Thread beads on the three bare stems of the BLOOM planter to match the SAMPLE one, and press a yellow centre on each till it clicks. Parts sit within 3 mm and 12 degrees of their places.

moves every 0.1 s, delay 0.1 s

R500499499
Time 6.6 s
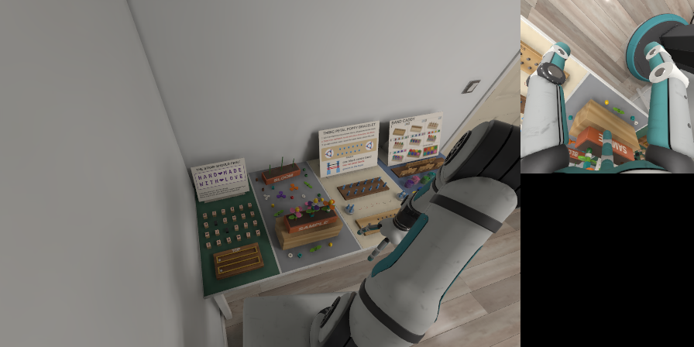C546 R622700346500600500400500495158t500410647i585472647m553573647r447573647l415472647e584552304

Ri502499499l498499499
Ri510497495l490497495
Ri519494489l481494489
Ri518494489l482494489
Ri516495489l484495489
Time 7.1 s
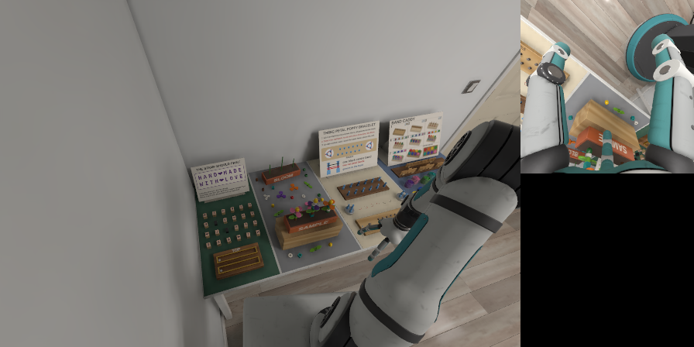C546 R622700346500600500400500495158t500410647i601467638m553573647r447573647l399467638e584552304

Ri512496491l488496491
hold
hold
R498498500
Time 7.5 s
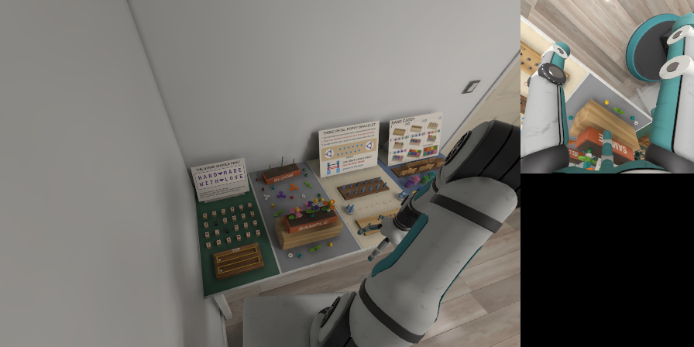C546 R622700346500600500400500495158t500410647i613463629m553573647r447573647l387463629e584552304

R492490502500502500500t500504500m498497500r502497500
R484481504500504500500t500507500m496494500r504494500
R472473509500506500500t500510500m494492500r506492500
R463468512500508500500t500510500m494492500r506492500
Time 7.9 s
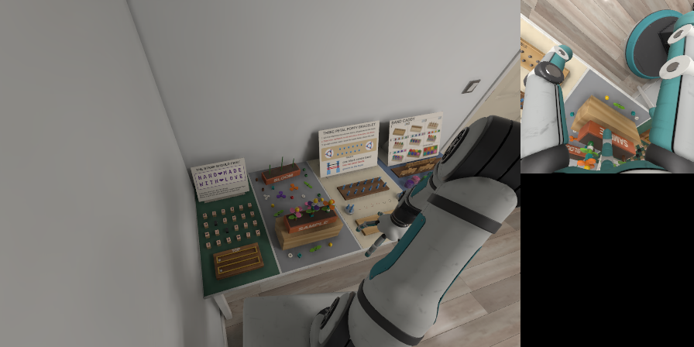C546 R617694347500600500400500499152t500416647i613463629m550568647r451568647l387463629e580549303

R459467514500509500500t500509500m494492500r506492500
R458469514500509500500t500507500m494492500r506492500
R458470515500509501500t500505500m494491500r506491500
R457471515500509501500t500505500m494491500r506491500
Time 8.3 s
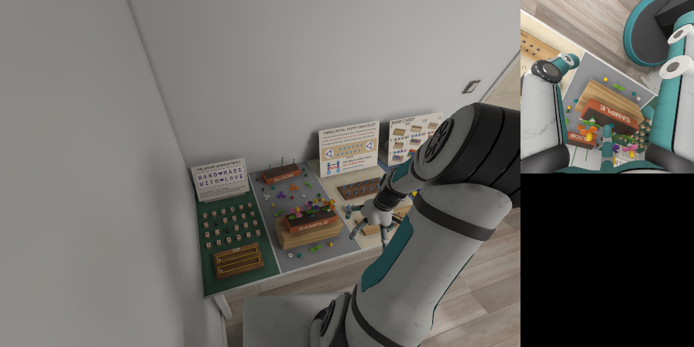C546 R597679355501600500401501514125t500428647i613463629m541557647r459557647l387463629e564540295

R457473515500509501500t500506500m494491500r506491500
R458475514500508501500t500507500m493491500r507491500
R465483512500507501500t500508500m493491500r507491500
R474491509500505501500t500508500m493491500r507491500
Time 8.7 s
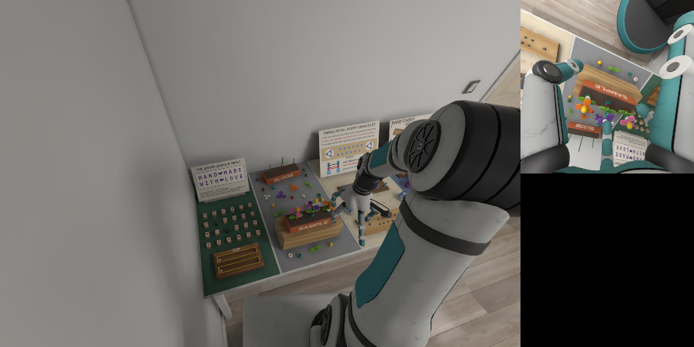C546 R579669361501600500404501527102t500436647i613463629m533546647r467546647l387463629e555537290

R486496505t500508500m493491500r507491500
Rt500508500m493491500r507491500
Rt500508500m493490500r507490500
Rt500509500m493490500r507490500
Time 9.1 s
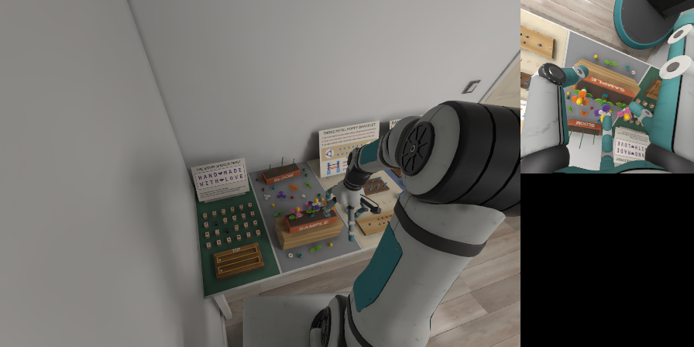C546 R575668362500600500404500529077t500446647i613463629m525535647r475535647l387463629e554537290

Rt500510500m493490500r507490500
Rt500511500m496495500r504495500
R501499499t500511499m496495499r504495499
Rt500511499
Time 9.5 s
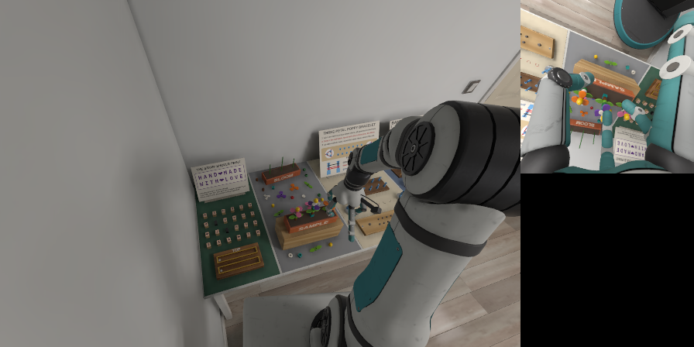C546 R575668362500600500404500529055t500459647i613463629m519527647r481527647l387463629e554537290

Rt500511500
Rt500506498i499500501m496494498r504494498l501500501
Rt500499500i500500499m500499500r500499500l500500499
Rt500501501
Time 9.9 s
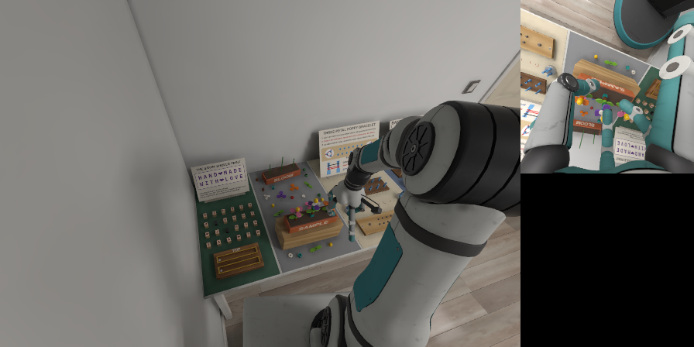C546 R575668362500600500404500529041t500468645i612463629m516522646r484522646l388463629e554537290

Rt500504499i500501500m499498499r501498499l500501500 B502500500
Rt500513495i499501501m494491496r506491496l501501501 B508498500
Rt500501501i503499497m501501501r499501501l497499497 B516496500
R501500501500501500500t500497502i502499498l498499498 B524495500
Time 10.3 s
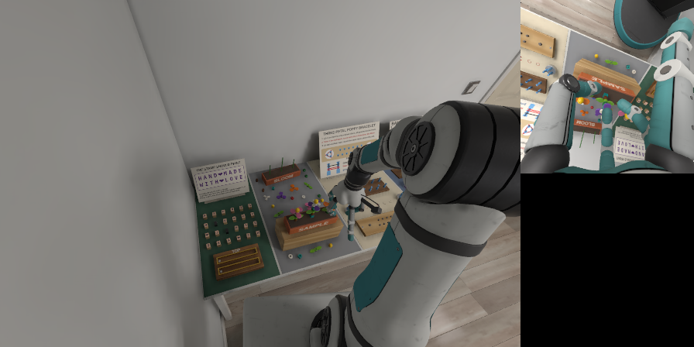C546 R576667363500600500404500529031t500475643i608465633m514518644r486518644l392465633e554537291

Rt500495503 B531494501
R501500502500500500500m502503501r498503501 B538492501
Ri504499496l496499496 B543491501
B546490501
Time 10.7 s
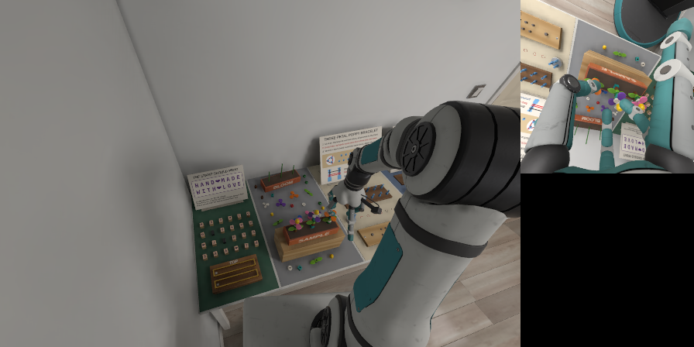C546 R576667363500600500404500529043t500470647i609465633m518524647r482524647l391465633e554537291

B549489501
Ri502499498l498499498 B551489500
B551490500
R500500499 B549490501
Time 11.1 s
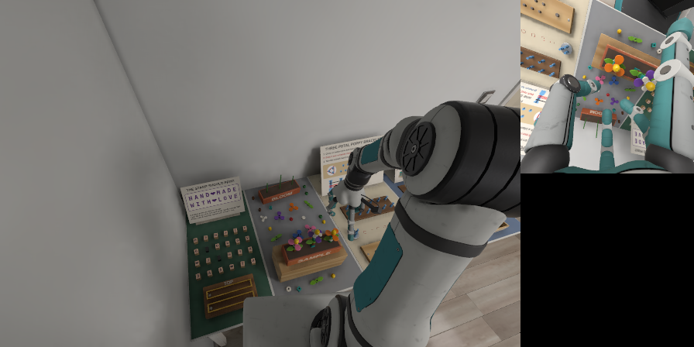C546 R575668362500600500404500529043t500470647i609465633m518524647r482524647l391465633e554537290

Ri504499496l496499496 B546490501
B541491501
B536493501
B529494500
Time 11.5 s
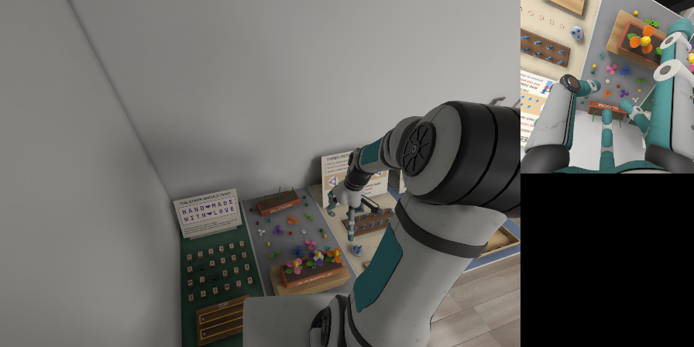C546 R575668362500600500404500529043t500470647i609465633m518524647r482524647l391465633e554536289

B522495500
B514497500
B506499500
hold
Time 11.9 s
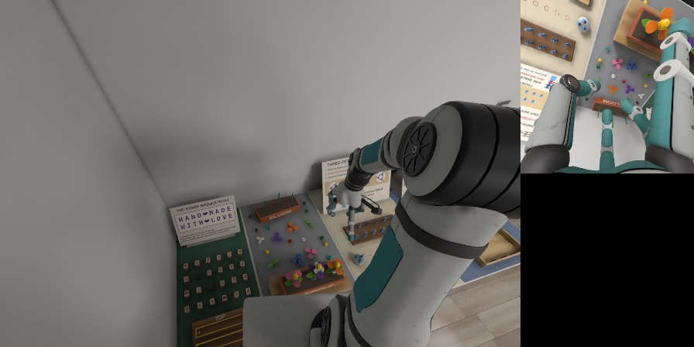C547 R575668362500600500404500529043t500470647i609465633m518524647r482524647l391465633e554536289

hold
hold
hold
hold
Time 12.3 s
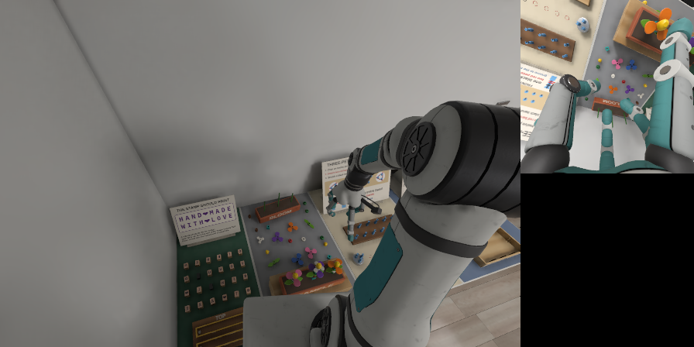C546 R575668362500600500404500529043t500470647i609465633m518524647r482524647l391465633e554537290

hold
hold
R501511501500496500500t500501500m499499500r501499500
R502525505500492500500
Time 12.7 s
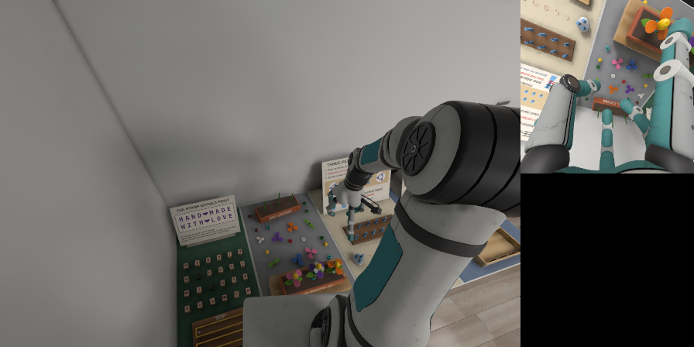C546 R576670363500600500404500527043t500470647i609465633m518524647r482524647l391465633e555537292

R502539509500488500500
R503548511501485500500
R503552510501484500500
R503552510500484500500
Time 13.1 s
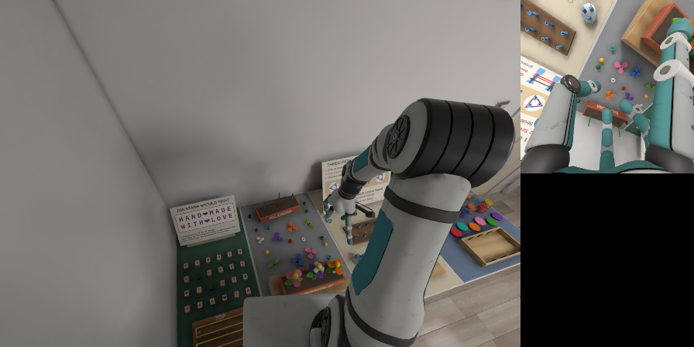C546 R576687367500600500400500509041t500471647i609465633m517523647r483523647l391465633e558543304

R503552510500483500500
R503552511501483500500
R502552510501484500500
R502552510501484500500
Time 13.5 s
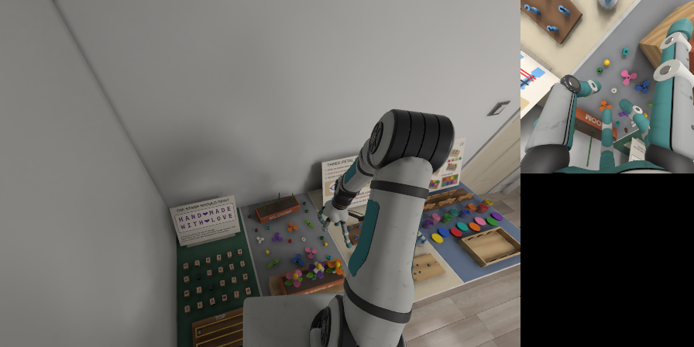C546 R577710372500600499401500483041t500471647i609465633m517523647r483523647l391465633e563557322

R503552510501483500500
R503550509501484500500
R502541506501487500500
R501529503501491499500
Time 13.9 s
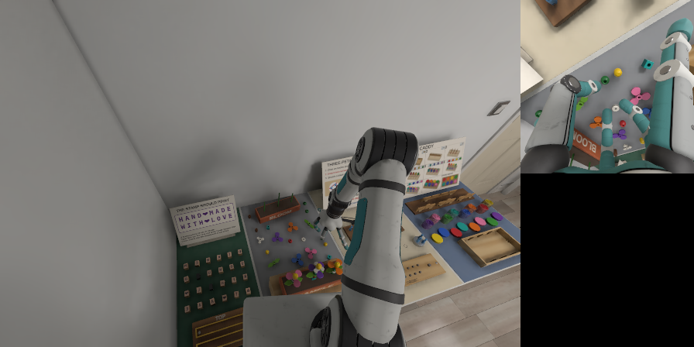C546 R578733376499600499408499460041t500471647i609465633m517523647r483523647l391465633e567575336

R500515501501495499500
hold
hold
R501499499
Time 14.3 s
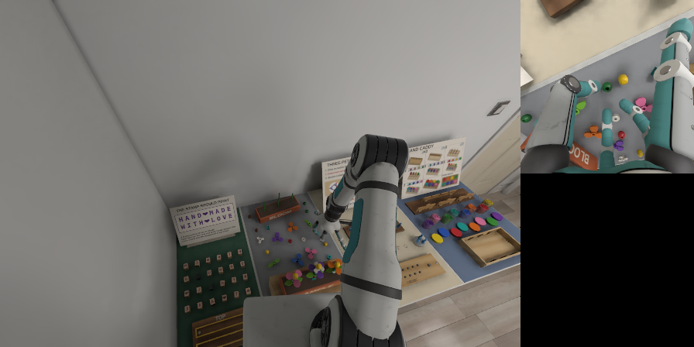C546 R578739377500600500411500454041t500471647i609465633m517523647r483523647l391465633e568582340

hold
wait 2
R500500499
R500503499
R501505500
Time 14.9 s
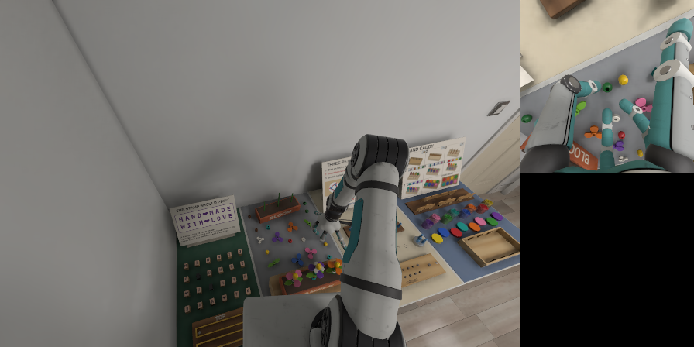C546 R579740377500600500411500454041t500471647i609465633m517523647r483523647l391465633e568583340

R501505500
R501504499
R500504499
R500505499
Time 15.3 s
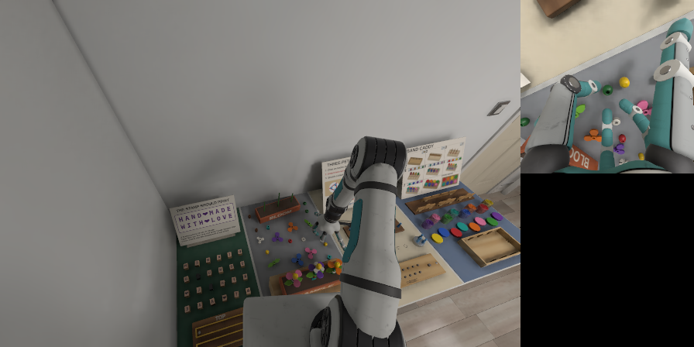C546 R579742377500600500411500454041t500471647i609465633m517523647r483523647l391465633e568585341

R500505499
R500505499
R500504499
R500504499
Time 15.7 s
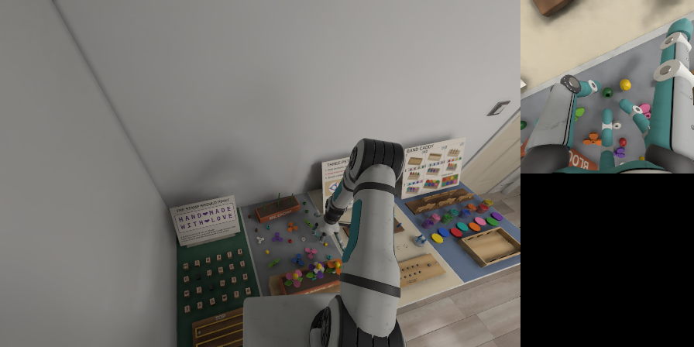C546 R579745377500600500411500454041t500471647i609465633m517523647r483523647l391465633e569587342

R500505499
R500505499
R500505499
R500505500
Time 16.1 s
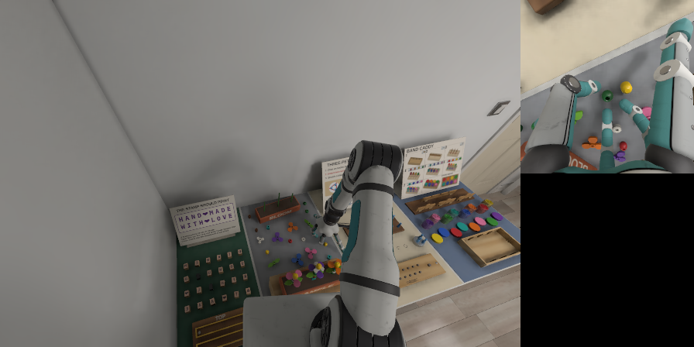C546 R579747377500600500411500454041t500471647i609465633m517523647r483523647l391465633e569589342

R501504500
R501504499
R500505499
R500505499
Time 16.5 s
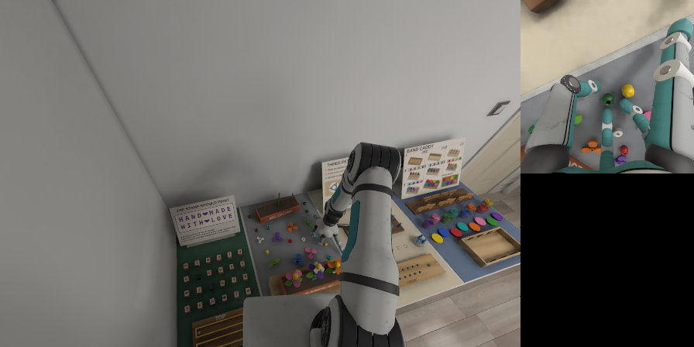C546 R579749377500600500411500454041t500471647i609465633m517523647r483523647l391465633e569591343

R500499499m500501500r500501500
hold
hold
hold
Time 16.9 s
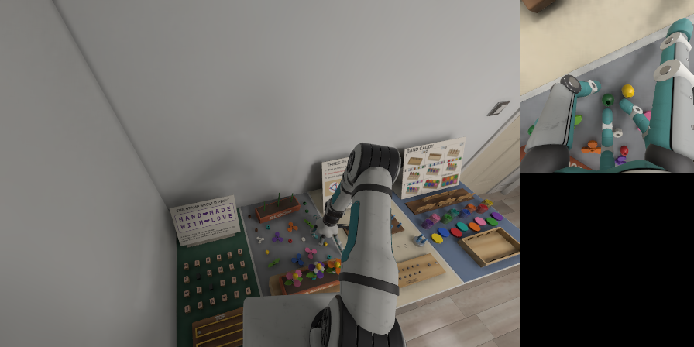C546 R579749377500600500411500454042t500471647i609465633m517523647r483523646l391465633e569591343

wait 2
R500500499
R500503499
R500505499
R500499499
hold
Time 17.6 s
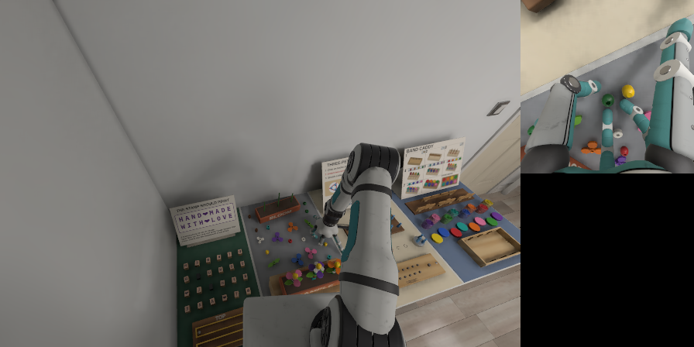C546 R579749378500600500411500454042t500471647i609465633m517524646r483524646l391465633e569591343

hold
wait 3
R500499499t500503500i504498496m499498500r501498500l496498496
R500498499501500501500t500505500m497496500r502496500
Rt500505500
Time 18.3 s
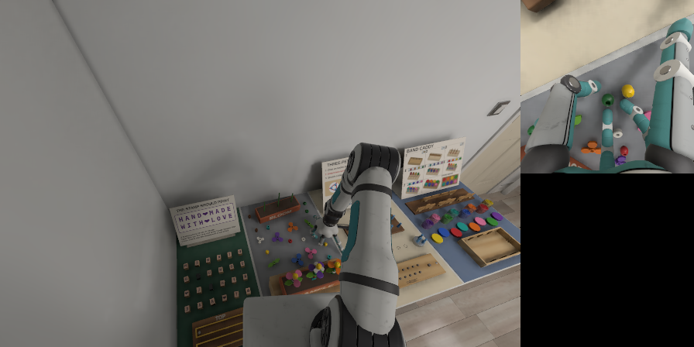C546 R579749377500600500411500454040t500473647i609465633m517523647r484523647l391465633e569591343

Rt500502500m499498500r501498500
Rt500510495i501500499m495493496r505493496l499500499
Rt500501500i503499497m499499500r501499500l497499497
Rt500502499i503499498m499498499r501499499l497499497
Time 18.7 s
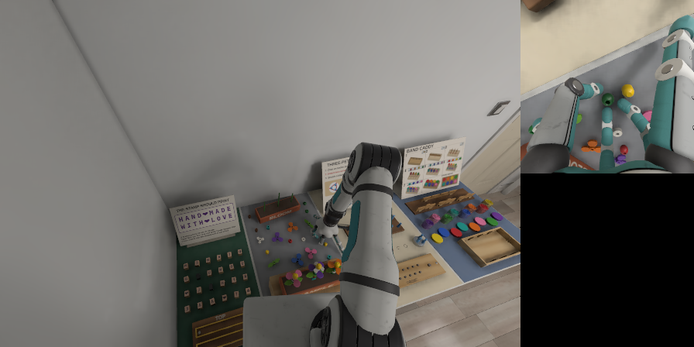C546 R579749377499600501411500454026t500480644i610464632m513518645r487518645l391464632e569591343

Rt500506498i501500499m496495498r504495498l499500499
Rt500498501i502499498m501501501r499501501l497499497
Rt500500501i501500499m500500501r500500501
Rt500496502i502500498m502502502r498503502
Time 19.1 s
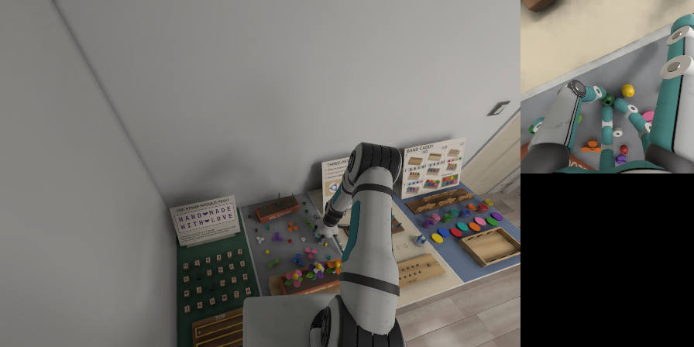C546 R579749377499600501411500454023t500481645i612464630m512516645r488516645l391464632e569591343

Rt500502501i501500499m498498501r501498501
Rt500503501m498497501r504495501
Rt500504500m497496500r503497500
Rt500505500m497496500r503496500
